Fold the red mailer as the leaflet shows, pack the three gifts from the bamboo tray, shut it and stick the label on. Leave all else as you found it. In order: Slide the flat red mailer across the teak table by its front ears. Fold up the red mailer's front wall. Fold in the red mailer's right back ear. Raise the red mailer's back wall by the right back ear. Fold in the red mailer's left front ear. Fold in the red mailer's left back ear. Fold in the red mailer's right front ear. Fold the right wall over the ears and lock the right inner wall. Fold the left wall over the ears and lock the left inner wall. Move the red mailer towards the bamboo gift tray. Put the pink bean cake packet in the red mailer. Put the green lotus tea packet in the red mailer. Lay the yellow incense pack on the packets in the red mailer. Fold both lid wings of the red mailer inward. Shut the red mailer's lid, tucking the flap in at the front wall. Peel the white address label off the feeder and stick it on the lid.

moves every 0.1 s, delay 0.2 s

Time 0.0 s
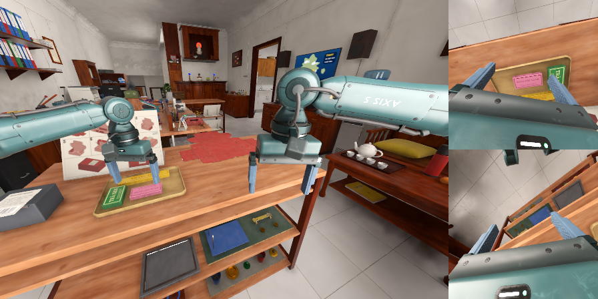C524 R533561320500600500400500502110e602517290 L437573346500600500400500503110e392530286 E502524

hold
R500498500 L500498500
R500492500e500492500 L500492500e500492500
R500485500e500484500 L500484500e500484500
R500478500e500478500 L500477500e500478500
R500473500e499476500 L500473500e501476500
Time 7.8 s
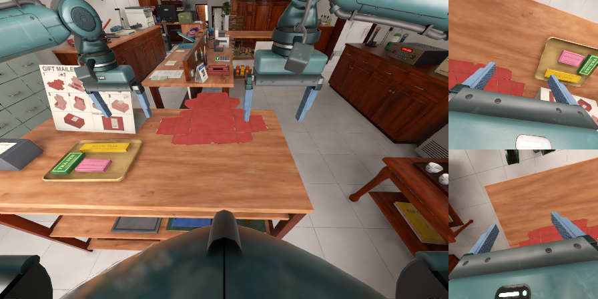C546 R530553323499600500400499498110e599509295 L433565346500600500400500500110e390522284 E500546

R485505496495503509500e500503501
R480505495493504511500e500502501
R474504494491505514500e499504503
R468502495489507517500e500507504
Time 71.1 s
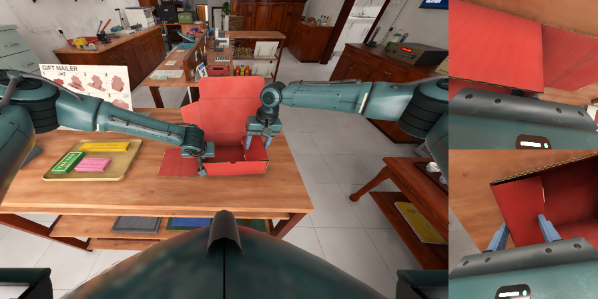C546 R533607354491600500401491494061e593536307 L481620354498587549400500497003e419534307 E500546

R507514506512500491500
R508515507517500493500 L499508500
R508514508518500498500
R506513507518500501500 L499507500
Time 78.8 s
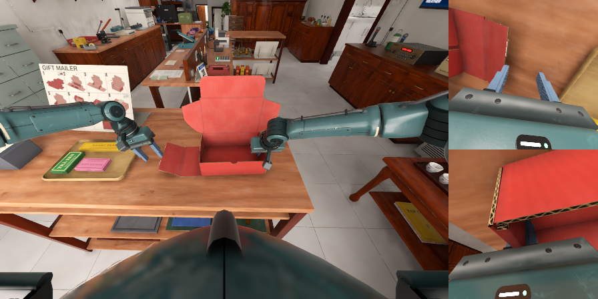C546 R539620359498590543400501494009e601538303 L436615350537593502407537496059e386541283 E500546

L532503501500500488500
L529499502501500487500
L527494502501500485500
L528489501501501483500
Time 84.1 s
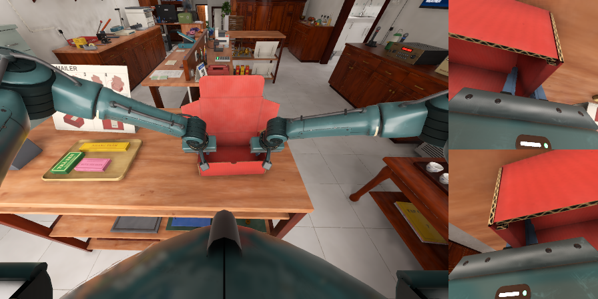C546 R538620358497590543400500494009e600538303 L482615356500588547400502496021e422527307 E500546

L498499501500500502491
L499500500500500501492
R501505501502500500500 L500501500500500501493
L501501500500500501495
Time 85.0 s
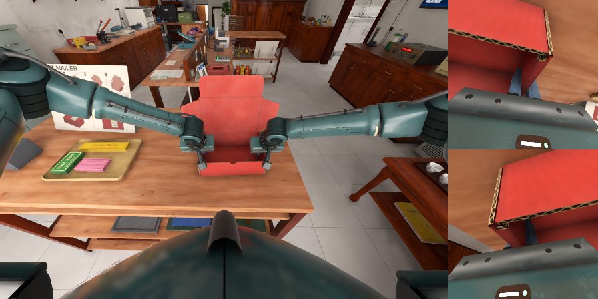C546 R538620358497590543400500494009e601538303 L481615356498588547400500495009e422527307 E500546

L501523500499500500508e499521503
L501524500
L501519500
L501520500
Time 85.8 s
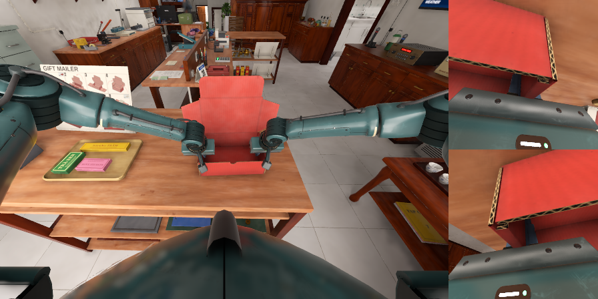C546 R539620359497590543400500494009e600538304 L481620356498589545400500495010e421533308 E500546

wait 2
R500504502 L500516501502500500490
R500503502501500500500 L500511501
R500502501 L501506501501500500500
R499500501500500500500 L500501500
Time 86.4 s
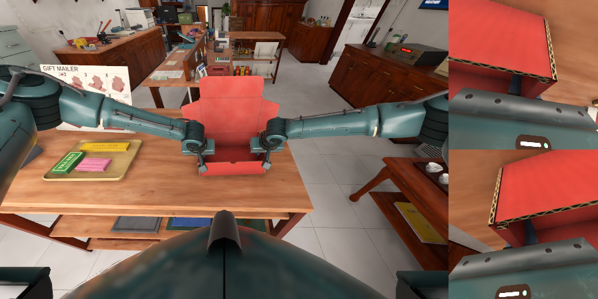C546 R538620359497590543400500494009e600538303 L481620356498589545400500495009e421533308 E500546

R496495498500501500500 L497495499500501500500
R491490494500502500500 L493490498501502500500
R484487488500504500500 L486487494501503500500
R481489485500504500500 L482489492501504500500e481488490
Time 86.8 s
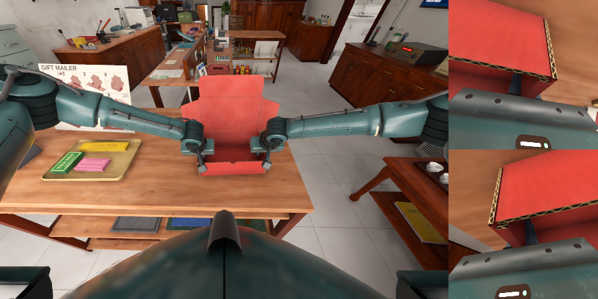C546 R538619357497590543400500495009e600537303 L480618355498590544400500496009e418531306 E500546

R486494489 L488494495
L496498498
hold
hold
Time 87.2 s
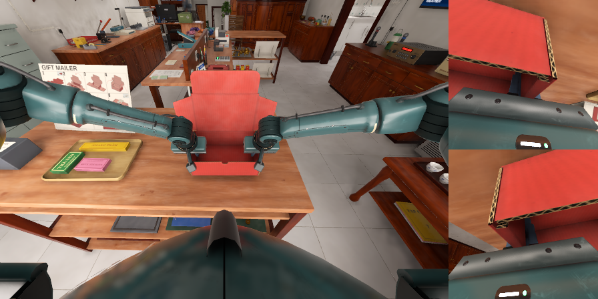C546 R532615353500590544400500499009e597535304 L474615353500589545400500500009e413528303 E500546

hold
B499504500
B496510500
B492518499
L499500500500501499500 B489525499
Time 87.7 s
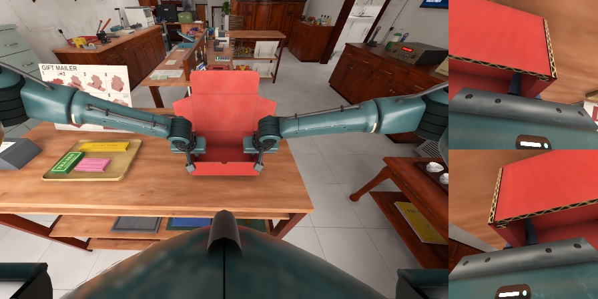C546 R532615353499590543400500499009e596535304 L474615352500589545400499500009e412528303 E500546

L500500500 B487530499
B486533499
B486534499
B487534499
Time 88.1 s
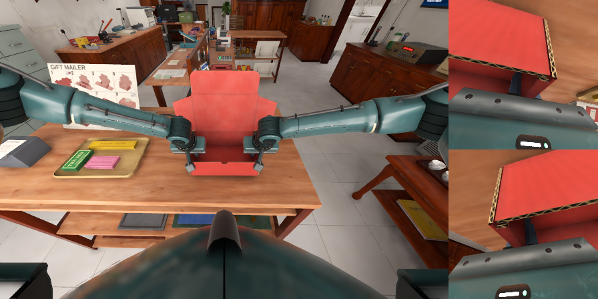C546 R532615353499590543400500499009e596535303 L474615353500590545400500500009e411528302 E500546

B488531499
B489526499
B491520499
B494513499
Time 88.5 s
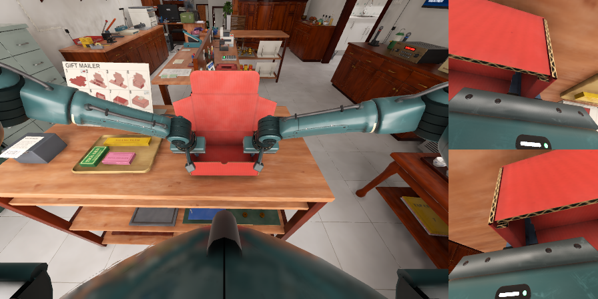C546 R532615353500590543400500499009e596535304 L474615353500589545400500500009e412528303 E500546

B498506499
B501505500
B504511500
B505520500
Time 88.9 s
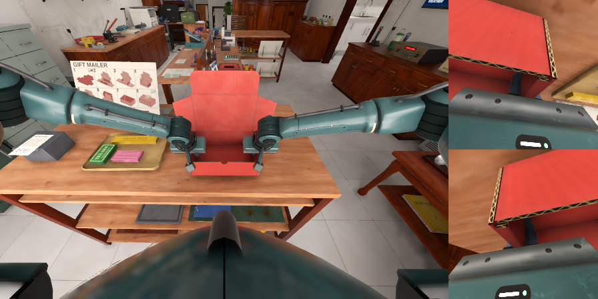C546 R532615353500590543400500499009e597535305 L474615353500589545400500500009e413528303 E500546

B507528499
B507532499
B508532499
B507529499
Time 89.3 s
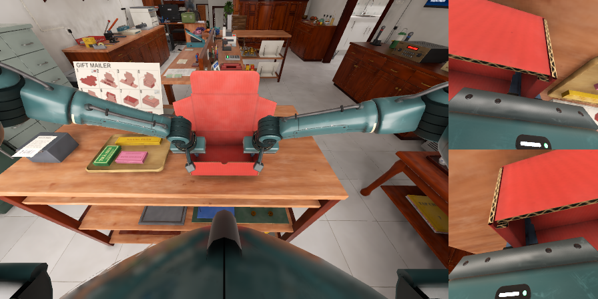C546 R532615353499590543400500499009e597536304 L474615353500589545400500500009e413528303 E500546

B506524499
B504517499
B502508500
hold
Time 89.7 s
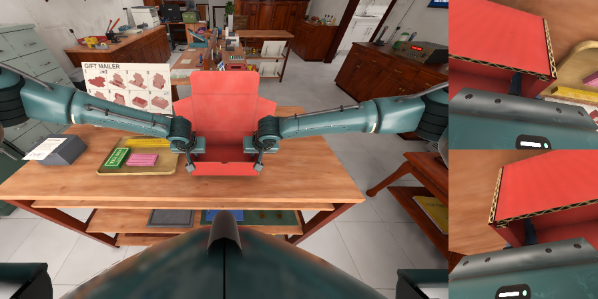C546 R532615353500590543400500499009e597535304 L474615353500590545400500500009e413528303 E500546

hold
hold
hold
hold
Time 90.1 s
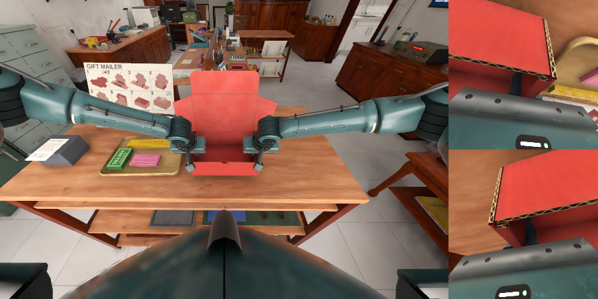C546 R532615353499590543400500499009e597536304 L474615353500589545400500500009e413528303 E500546

R498505500 L498505499500500500500
R496510499 L496510499
R494513499 L495513498
R494512499 L495512499
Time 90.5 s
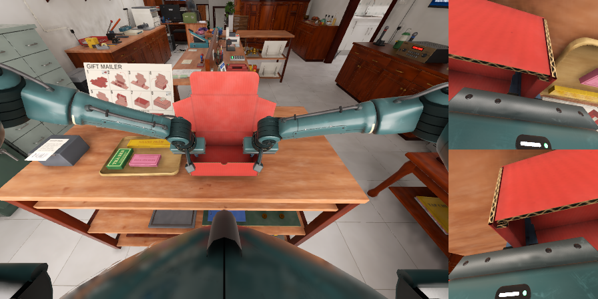C546 R531617353499590543400500499009e596537305 L473617352500590544400500500009e413529303 E500546

R497508500 L498507499
R499503500
L500502500
hold
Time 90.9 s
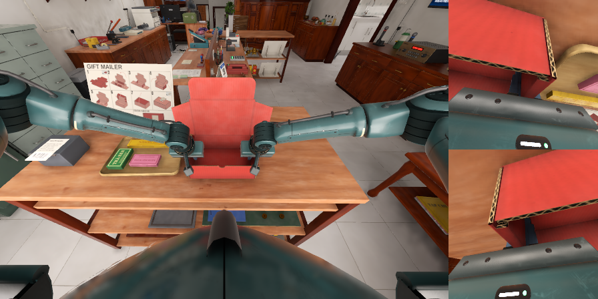C546 R530620353499591542400500499009e595539306 L472620352500590544400500500009e412531303 E500546

R499502500501500500531 L500502500502500500540
L500502500502500500540
R500503500 L500503500501500500540
L500503499501500500540
R500503500500500500500 L499503499501500501540
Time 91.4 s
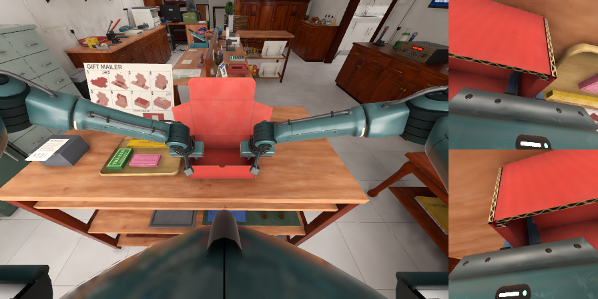C546 R530620353499590543400500498031e595539306 L472620352501590544400501500030e412531303 E500546

L499503499501500501534
hold
hold
hold
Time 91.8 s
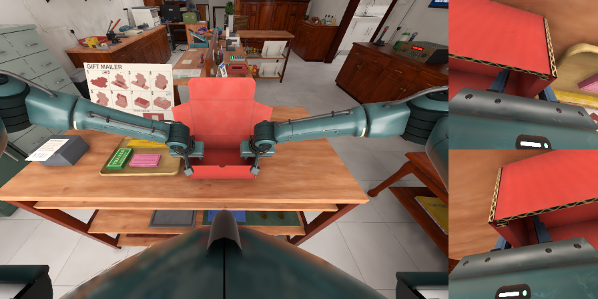C546 R529620353498591542400499498040e595539306 L472619352500589545400500500066e412531303 E500546

hold
R501501500 L500501499500500500500
R501489496499501499500 L500488495498500500500
R502474492497501499500 L500472491496500500500e494479493
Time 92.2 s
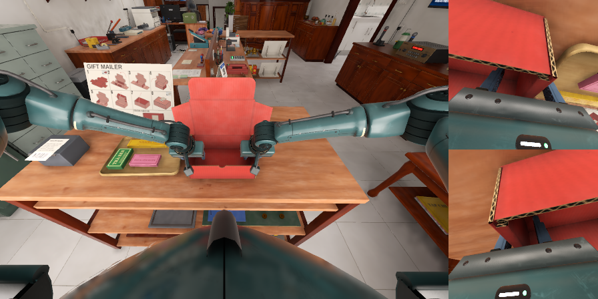C546 R530619352498591542400499498040e595539306 L472619352500590544400500500073e412531303 E500546

R502464490496500500500 L500460490495500500500e494473491
R503464490495500500500 L498460489494499500500e492475489
R507465491495500500500 L486465490494497500500e484481485
R513465491494500500500 L473470489495493499500e475485479
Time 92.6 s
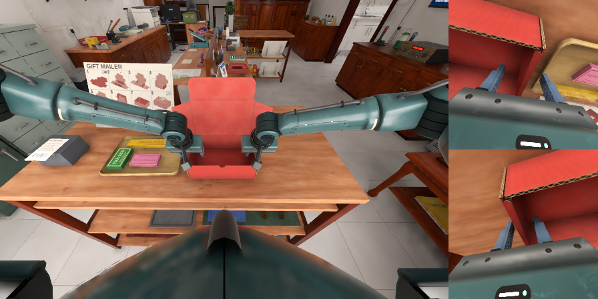C546 R530607349499593537400499498040e598531303 L472606348500593538400500500073e409522300 E500546

R526468492492500500500 L460479490496488498500e469491475
R537474494491500500500 L454488492497485498500e469497474
R543477496491501500500 L458495495497483498500
R543477496491501500500e525494477 L467498497497482498500
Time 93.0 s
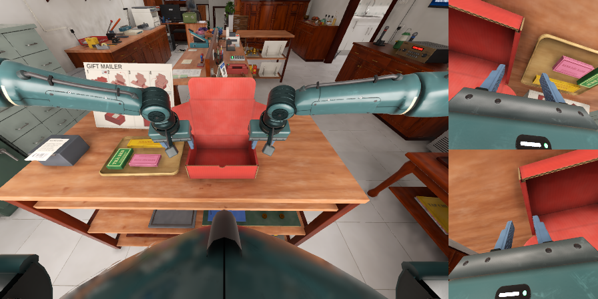C546 R538595346499596529400500498040e607525297 L460596344498594533401502488073e398518290 E500546

R543476496491500500500e522492477 L474500499497481498500
R540478496492500500500 L478502501498481498500
R526487497495500500500 L480503501498481498500
R510495499 L482503501497481498500
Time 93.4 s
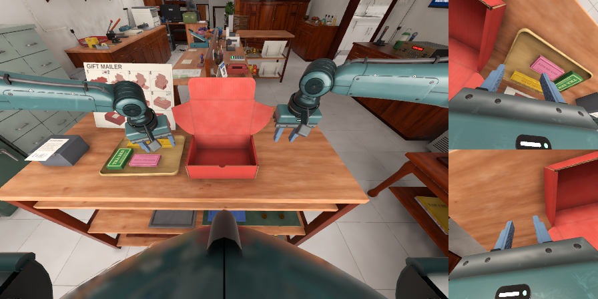C546 R556585344499599517400499499040e616523287 L446596343493596528407504462073e392519285 E500546

R501500500499500499500 L484503502497481498500
L485504502497481498500
L486504502498481498500e496511500
L487504502498481498500
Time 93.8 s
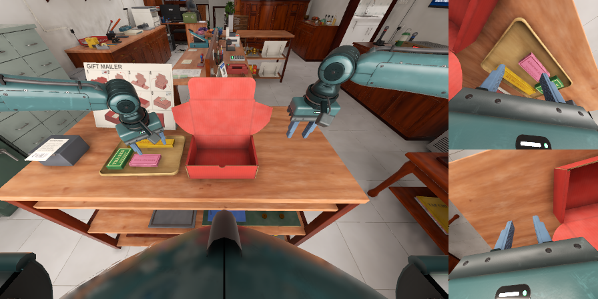C546 R561583344499599514400500499040e617523286 L439597344489597522421505438073e391520284 E500546

L487505502498481498500
L488504503498481498500
L488504502497481498500
L488504502497482498500
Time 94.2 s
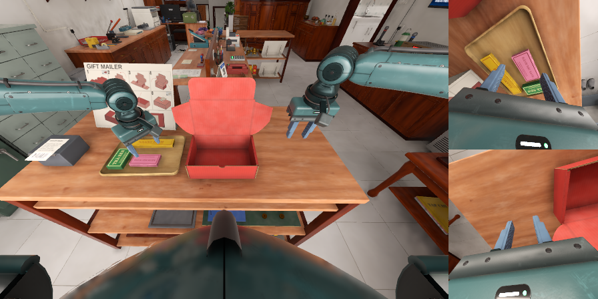C546 R561583344500599514400500499040e617523286 L433599345487598516442505419073e390524284 E500546

L488505502498482498500
L488505503498481498500
L489505502498481498500
L489504502498482498500e502500502
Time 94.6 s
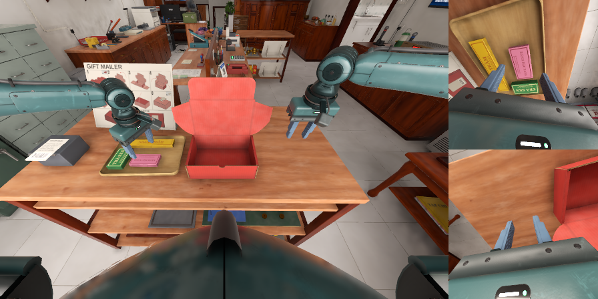C546 R561583344500599514400500499040e617523286 L428600346487599509466504406073e389526284 E500546

L489504502498482498500
L490503503498482498500
L493503501498489498500
L497501501499496499500
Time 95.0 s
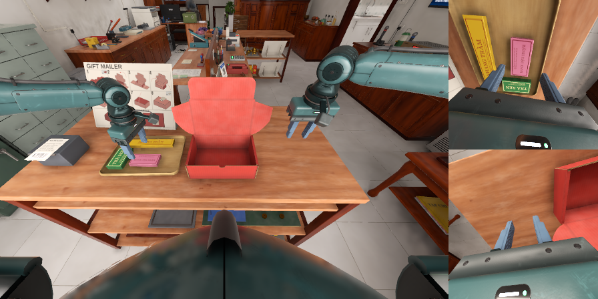C546 R561583344500599514400500499040e617523286 L424602347489599502492501400073e390526285 E500546

hold
hold
hold
hold
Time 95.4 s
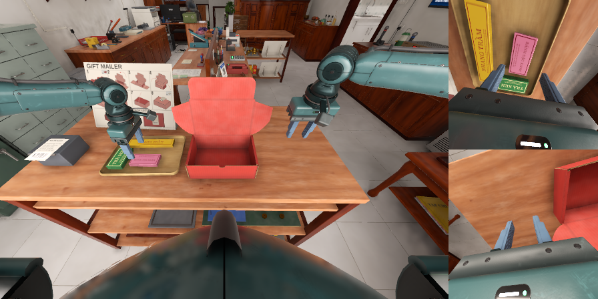C546 R561583344500599514400500499040e617523286 L423602347490599500499500400073e390527285 E500546

hold
R500500499 L500500499
R500499498
L500499499
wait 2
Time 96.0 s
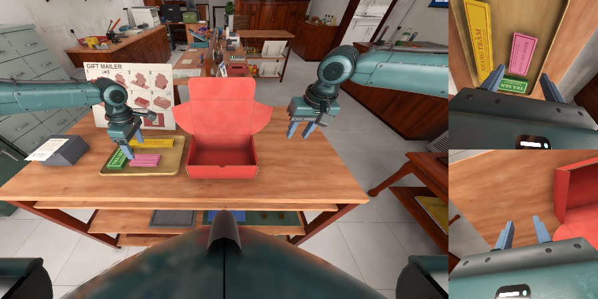C546 R561583343500599514400500499040e617523286 L423602347490599500499500400073e390527285 E500546

hold
L502516503
L503532505
L503538504
L502531503
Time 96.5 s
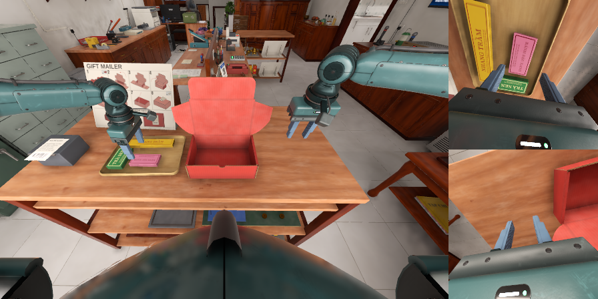C546 R561582343500599514400500499040e617523286 L423606348490599500499500400073e391529287 E500546

L501524501e505506506
L500518500e504505505
L500510500
hold
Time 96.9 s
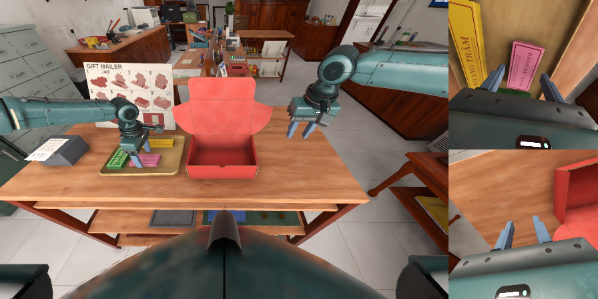C546 R561583343500599514400500499040e618523286 L424619348490599500499500400073e393533290 E500546

hold
hold
L500499500500500501460
L500500500500500501460
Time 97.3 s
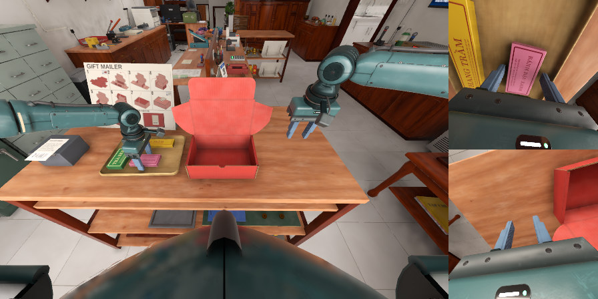C546 R561583343500599514400500499040e617523286 L424621348490600500499500400073e393534290 E500546

L500500500500500500460
L500500500500500500460
L500500500500500500490
L500500500500500500490
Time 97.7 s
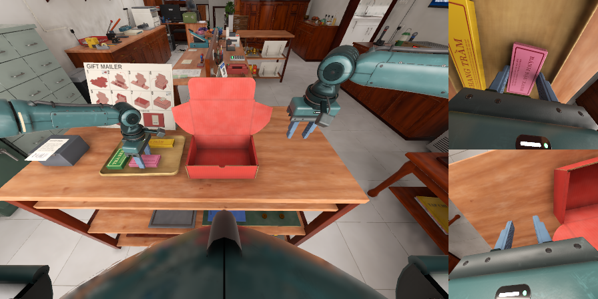C546 R561583343500599514400500499040e617523286 L424620348489599500499500400054e393534290 E500546

L500490500500500500490
L500473500
L502460500500503499500
L505458499500508499500
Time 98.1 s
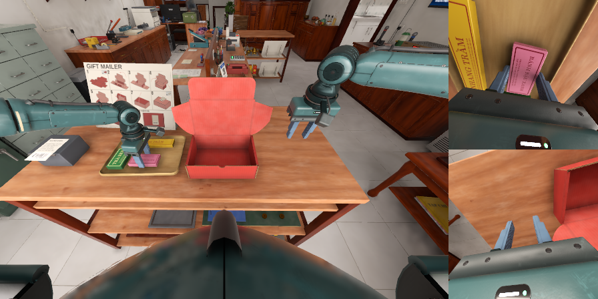C546 R561583343500599514400500499040e618523286 L424616348489599500499500400054e392532289 E500546

L508466497500513500500e498484494
L510477496500516500500e500486496
L511485496500518500500e500493498
L511490496500519500500e500496499
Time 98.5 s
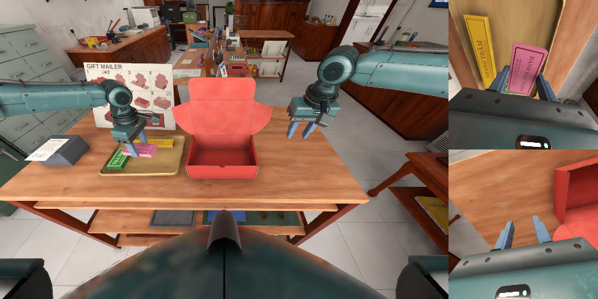C546 R561583343500599514400500499040e617523286 L427601347490599502479500402054e391526286 E500546

L511492496500519500500
L511494496500519500500
L511494496500518500500
L511495496500518500500
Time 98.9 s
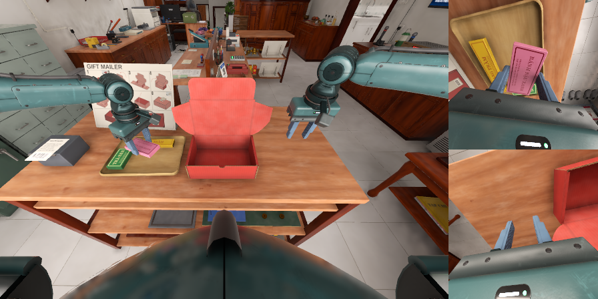C546 R561583343500599514400500499040e617523286 L431598345491599505456500410054e390525285 E500546

L512496496500519500500
L513497496500519500500
L513497496500519500500
L514497496500519500500
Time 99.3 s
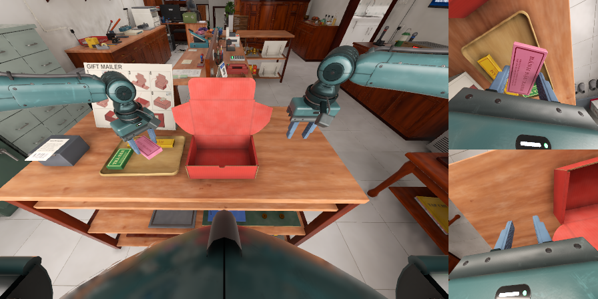C546 R561583343500599514400500499040e618523286 L437596344492599507431500427054e391524285 E500546

L515497496500519500500e504497503
L517498496500518500500e506494504
L519498497500518500500e506497505
L522498497500519500500e507500507
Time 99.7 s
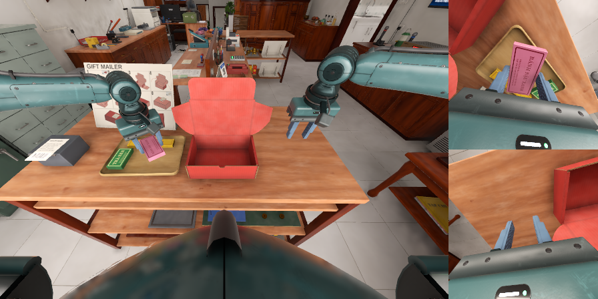C546 R561583343500599514400500499040e618523286 L442595342494599509416500446054e392523286 E500546

L527498498500519500500e511498510
L533498499500518500500e517496514
L542498501500517500500e524496519
L549499503500514499500e531498523
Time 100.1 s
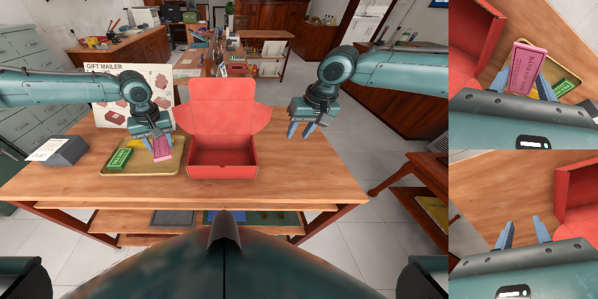C546 R561583343500599514400500499040e618523286 L456594341497599510404500473054e397522291 E500546

L553500505500510499500e537499525
L553501506500507500500e541500524
L553501506500506500500e544501522
L554501506500506500500e545502519
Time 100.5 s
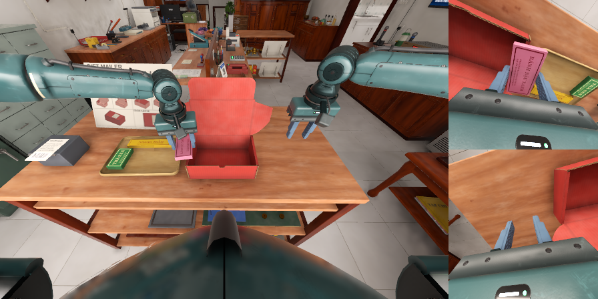C546 R561583343500599514400500499040e617523286 L478595343498599510401500487054e412522301 E500546

L554501506500505499500e546504517
L554501506501505499500e547505514
L554502507501505500500e549507511
L554501507501506500500e551508508
